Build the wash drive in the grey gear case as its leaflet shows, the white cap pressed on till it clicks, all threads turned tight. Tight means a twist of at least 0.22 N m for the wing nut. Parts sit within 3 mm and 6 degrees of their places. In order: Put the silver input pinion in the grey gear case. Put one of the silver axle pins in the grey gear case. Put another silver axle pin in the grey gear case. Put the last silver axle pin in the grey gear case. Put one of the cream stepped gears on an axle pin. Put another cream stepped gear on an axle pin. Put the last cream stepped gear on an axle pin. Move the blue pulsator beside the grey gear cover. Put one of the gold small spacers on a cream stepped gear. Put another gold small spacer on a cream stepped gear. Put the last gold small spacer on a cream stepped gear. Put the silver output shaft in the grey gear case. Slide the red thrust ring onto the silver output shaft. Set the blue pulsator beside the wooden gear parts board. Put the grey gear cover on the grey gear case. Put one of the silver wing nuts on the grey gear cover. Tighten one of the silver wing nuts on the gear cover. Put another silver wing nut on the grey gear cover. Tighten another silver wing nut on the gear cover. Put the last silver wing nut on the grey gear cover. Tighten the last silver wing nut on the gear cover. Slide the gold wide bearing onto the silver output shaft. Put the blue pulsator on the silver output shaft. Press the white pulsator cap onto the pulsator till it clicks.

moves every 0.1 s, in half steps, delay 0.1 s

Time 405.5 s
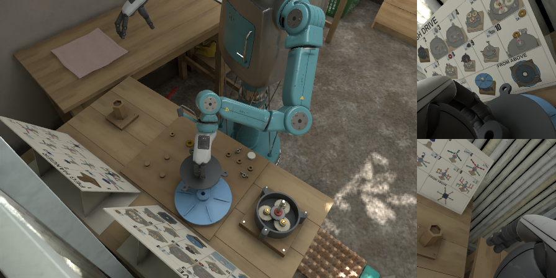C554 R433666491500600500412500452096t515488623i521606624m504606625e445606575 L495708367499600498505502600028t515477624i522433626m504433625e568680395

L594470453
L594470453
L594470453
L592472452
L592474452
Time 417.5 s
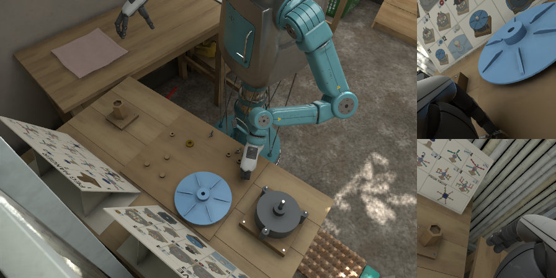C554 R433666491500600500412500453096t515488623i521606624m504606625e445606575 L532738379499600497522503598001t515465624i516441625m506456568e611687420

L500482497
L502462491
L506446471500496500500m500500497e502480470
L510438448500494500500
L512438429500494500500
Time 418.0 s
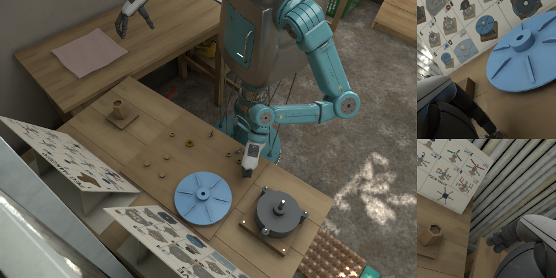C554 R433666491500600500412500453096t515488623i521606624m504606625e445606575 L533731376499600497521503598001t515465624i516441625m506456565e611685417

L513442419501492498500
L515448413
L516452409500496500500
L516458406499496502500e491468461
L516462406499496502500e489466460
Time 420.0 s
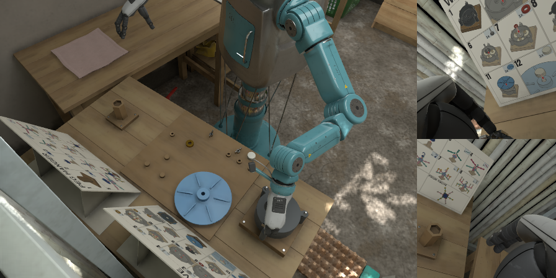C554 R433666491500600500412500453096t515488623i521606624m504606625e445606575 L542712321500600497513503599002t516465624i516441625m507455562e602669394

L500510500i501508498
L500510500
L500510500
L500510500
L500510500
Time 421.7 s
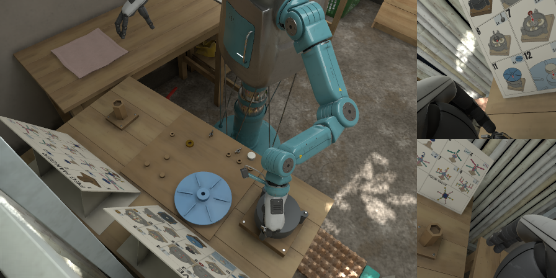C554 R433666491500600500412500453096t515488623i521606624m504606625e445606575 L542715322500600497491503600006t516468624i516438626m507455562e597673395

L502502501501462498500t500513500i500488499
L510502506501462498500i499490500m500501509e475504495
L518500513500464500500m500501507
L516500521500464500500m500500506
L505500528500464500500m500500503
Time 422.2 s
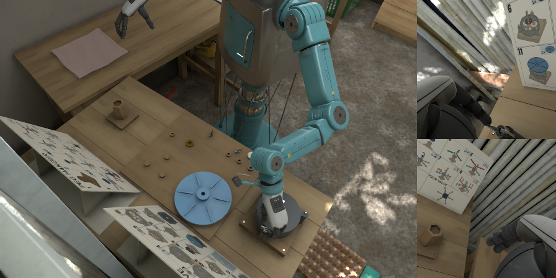C554 R433666491500600500412500453096t515488623i521606624m504606625e445606575 L545715324500600498458502591024t516480624i515426626m507457571e591675394

L488500524501464498500
L473500517501466498500m500500501
L477500509501478498500
hold
hold
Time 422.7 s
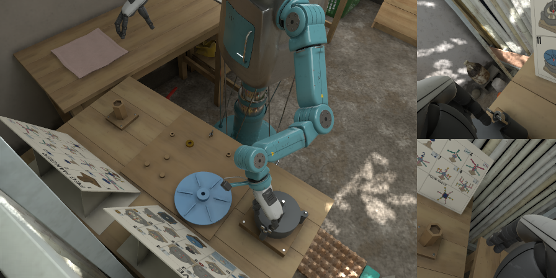C554 R432666491500600500412500453096t515488623i521606624m504606625e445606575 L541715328501600499435502576025t516481624i515426626m507457574e581678394

hold
L498500483500484500500
L495500465500470500500
L483502465500470500500
L472500471498476499500
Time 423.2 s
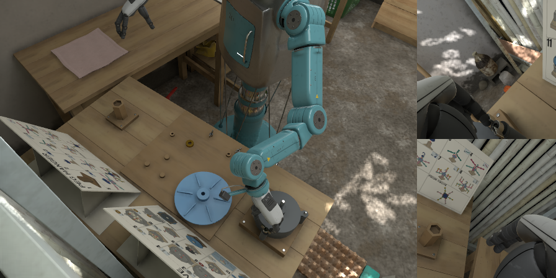C554 R433666491500600500412500453096t515488623i521606624m504606625e445606575 L540715324502600499425502566024t516481624i515426626m507457574e575677393

L465500486497486500500
L465500502
L469500518500500500500
L478500529i501503499
L493500536i501505499
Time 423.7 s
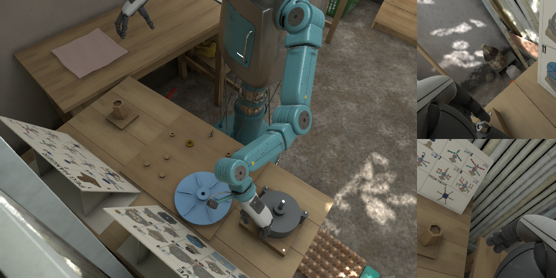C554 R433666491500600500412500453096t515488623i521606624m504606625e445606575 L533715324502600499419502559027t516481624i515421626m507457574e562675391

L509502536i501506499
L524502528i500506499
L534500515
L535500498
L533502483i499498501
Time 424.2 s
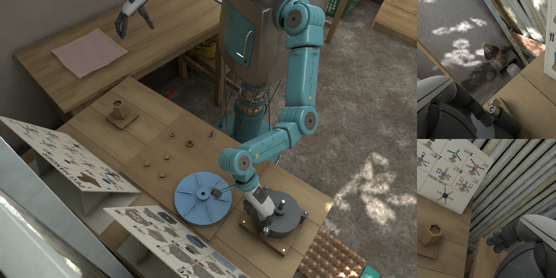C554 R432666491500600500412500453096t515488623i521606624m504606625e445606575 L537715330502600498420502560023t516481624i516430624m507457574e569679394

L523502472i499496501
L511502465i498493501
L493502465i499492501
L477502471i499493501
L467500486
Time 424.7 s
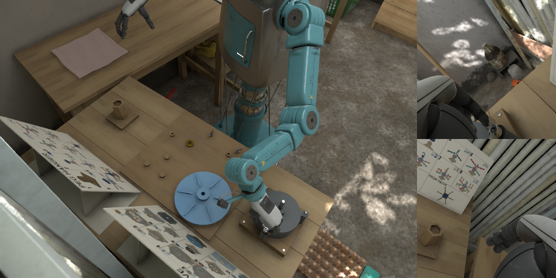C554 R433666491500600500412500453096t515488623i521606624m504606625e445606575 L539716323502600499419502559025t516481624i514425625m507457574e568676392

L464500499
L468500513i501501500
L475500526i502503500e501508506
L490500534i502506500
L506500536i501508499
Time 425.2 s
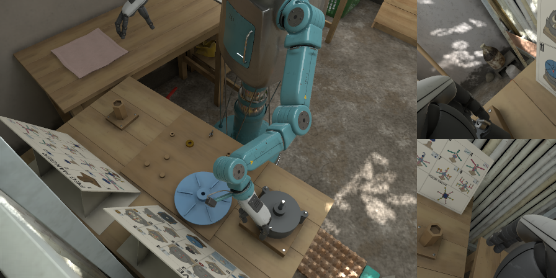C554 R433666491500600500412500452096t515488623i521606624m504606625e445606575 L532716325502600498419503559028t516481624i515418626m507457574e562675392

L521502531i499509499
L532502521i499507499
L537502505
L536502488i499499500
L526502475i498497501
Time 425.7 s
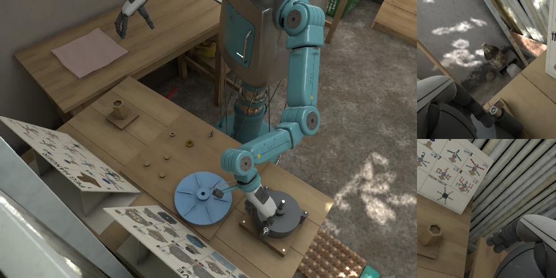C554 R432666491500600500412500453096t515488623i521606624m504606625e445606575 L538716329502600498420502560022t516481624i516431625m507457574e570679394

L514502467i498494501
L498502465i498493501
L483500467i499493500
L471500481i500495500
L464500496i501497500
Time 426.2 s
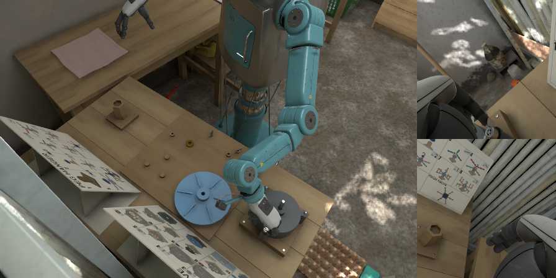C554 R433666491500600500412500453096t515488623i521606624m504606625e445606575 L538716322502600499419502559026t516481624i514424625m507457574e567675391

L467500511i501500500
L474500522i502503500
L486502533i502506500
L500502537i501508500
L517502533i500509500
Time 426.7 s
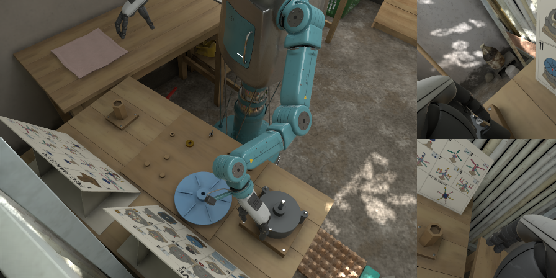C554 R433666491500600500412500453096t515488623i521606624m504606625e445606575 L532716326502600498420502559028t516481624i516420626m507457574e563676392

L530502523i499508500
L538500508
L536502494i499500500
L528502479i499497500
L518502469i499494500
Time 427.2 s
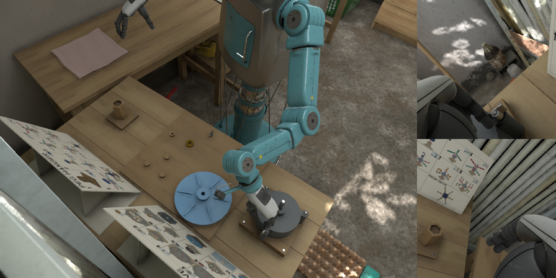C554 R433666491500600500412500453096t515488623i521606624m504606625e445606575 L539716328502600498420502560021t516481624i516432625m507457574e571679394

L504502464i499492500
L489502467i499491500
L472502477i499493500
L464500490
L465498507i501499501
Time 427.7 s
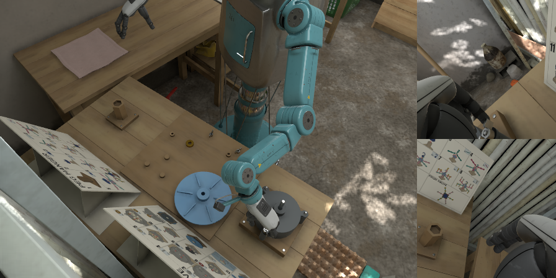C554 R433666491500600500412500453096t515488623i521606624m504606625e445606575 L537716321502600499419502559027t516481624i514422625m507457574e565675391

L472500521i502502501
L484500531i502505500e510510506
L499502536i501508500
L514502533i500510500
L528502529i499509499
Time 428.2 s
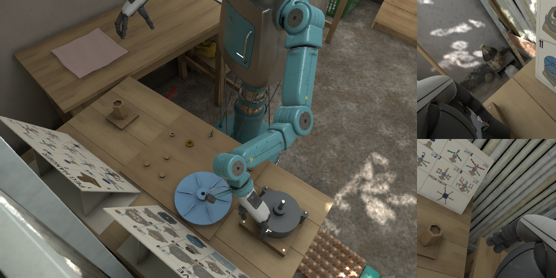C554 R432666491500600500412500453096t515488623i521606624m504606625e445606575 L532716327502600498420503560027t516481624i516421626m507457574e564677392

L537500512i499506499
L538502495
L531502482i499498500
L522502471i498495501
L504502467i498493501
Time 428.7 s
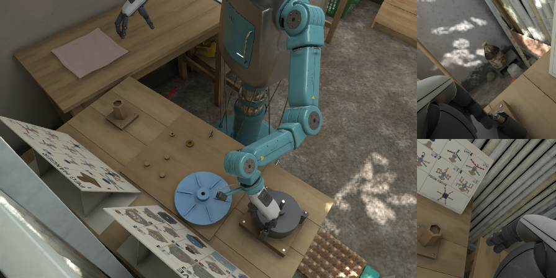C554 R433666491500600500412500453096t515488623i521606624m504606625e445606575 L540716327502600499420502559021t516481624i516433624m507457574e572678393

L489502470i499492501
L488500480i500493501
Li500495500
Li501498500
hold
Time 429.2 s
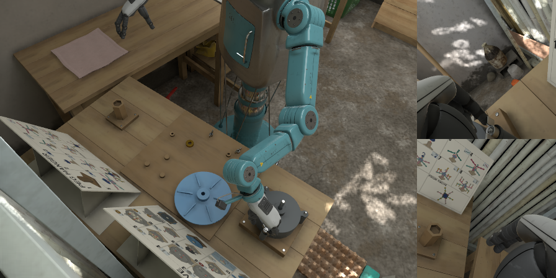C554 R433666491500600500412500453096t515488623i521606624m504606625e445606575 L539716323502600499419502559026t516481624i513423625m507457574e568676391

L500500497t500497500i502503500
L511502496t499492500i501510500
L522502492t499489500i501513500
L518502494t500494500i501509500
Lt501497499i501504499
Lt501493498i501506498m500500497
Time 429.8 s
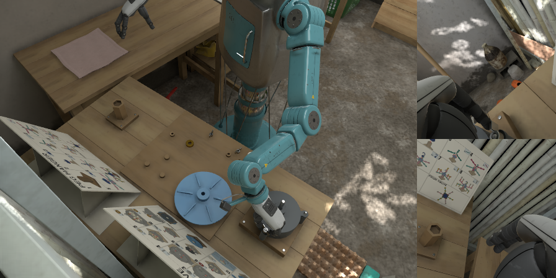C554 R433666491500600500412500453096t515488623i521606624m504606625e445606575 L542717322502600499419502559012t515472624i515434625m507457574e570676391

Lt500491498i501508498
L501500498t500495499i501504499m500500497
L501500498500506500500i500502500m500500497
L500500500500536500500t499496499i500503499m500500497
L500500500500566500500t499495499i500504499m500500497
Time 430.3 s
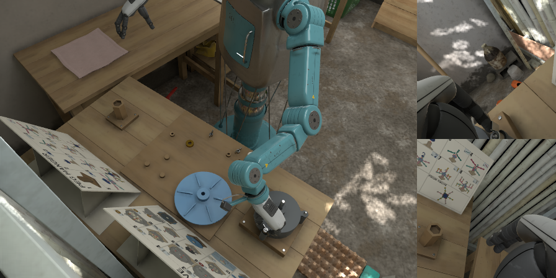C554 R433666491500600500412500453096t515488623i521606624m504606625e445606575 L542717322502600499420502560007t517469623i516438624m507457570e571676391

L501500498501582498500t499494499i501506499m500500497
L500500500503586500500t499492498i501507498m500500497e596480507
L500500500503584500500m500500497
L500500500502578501500t498492498i501507498m500500497
L500500500502568501500m500499498
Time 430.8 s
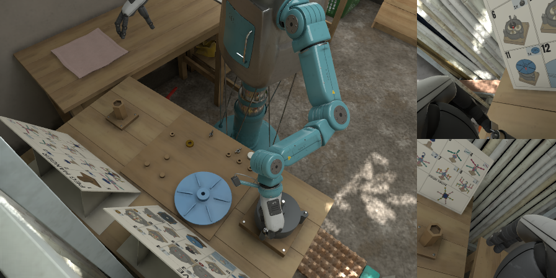C554 R433666491500600500412500452096t515488623i521606624m504606625e445606575 L542717322502600499479502598006t519468623i515438624m507456565e593673393

L497500500500560500500
L497500500500552500500
L497500500502546501500
L497500500502540501500
L494500501500532500500
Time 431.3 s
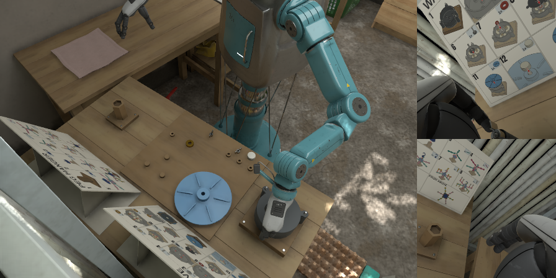C554 R433666491500600500412500452096t515488623i521606624m504606625e445606575 L543717321502600499531501595006t521467623i515437625m507456563e604667394

L494500501500520500500
hold
hold
L499500502500500500500
hold
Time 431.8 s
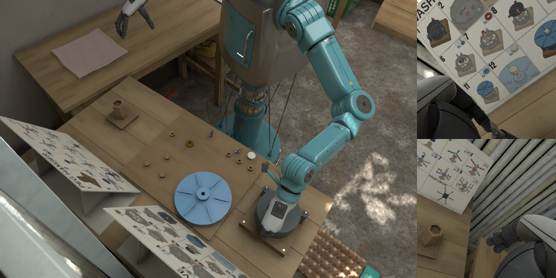C554 R433666491500600500412500453096t515488623i521606624m504606625e445606575 L543717321502600498545501589006t522467623i515437625m507456563e605665394

L497500500
hold
L500500500500500500500
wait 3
L500500500500498500500m500499499
L496500502502474501500t493494498i501507498m500500501
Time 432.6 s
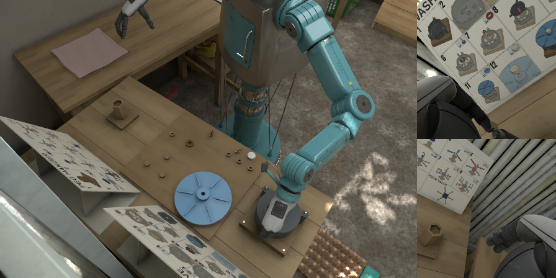C554 R433666491500600500412500453096t515488623i521606624m504606625e445606575 L543717321502600498544501590006t523467623i515437625m507456563e606666394

L493496502502450501500t493499500i501502500m500501505
L496474502500462500500t494505501i500498501m499501509
L497450503t496506501i500496501m499501509
L493434518500506500500t497506501i500497500
L486436538500516500500
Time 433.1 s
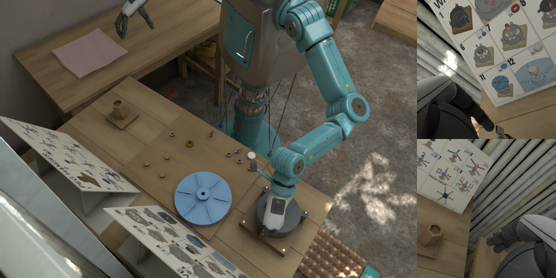C554 R432666491500600500412500453096t515488623i521606624m504606625e445606575 L542711322502600498520501598009t516470624i515435626m506457571e603667393

L478460557500526500500t500501500m500500502
L473488573502536501500
L469504581502538501500
L469508581500538500500
L469514581503538500500i500501500
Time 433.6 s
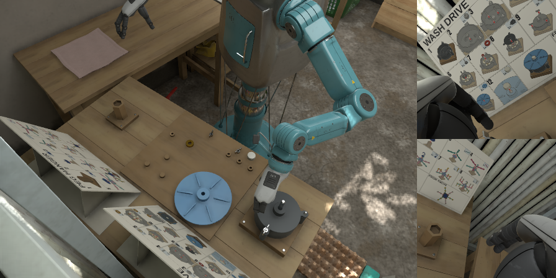C554 R433666491500600500412500453096t515488623i521606624m504606625e445606575 L536703338500600498544502590013t515473624i515433625m506457574e609667397

L469516581502538501500e519504518
L468516582502538501500
L468518582502538501500
L469520581502538501500
L469520581502538501500
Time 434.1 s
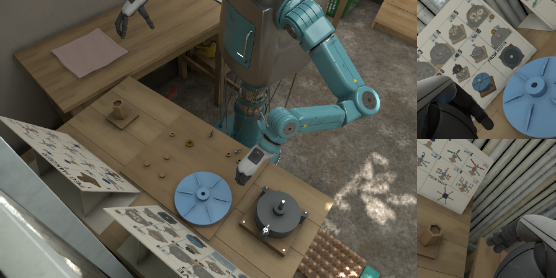C554 R433666491500600500412500453096t515488623i521606624m504606625e445606575 L527707360500600498573502568013t515473624i515433625m506457574e613669402

L469522581502538501500
L469522581502538501500
L469522581502538501500
L469524581502538501500
L469526581502538501500
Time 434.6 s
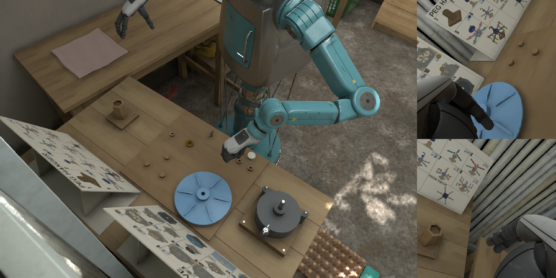C554 R433666491500600500412500453096t515488623i521606624m504606625e445606575 L519713382498600499592502538013t515473624i515433625m506457574e614669403

L467526580502538501500
L468526582500538500500
L468528582502538501500
L469530581502538501500
L470530579502536501500
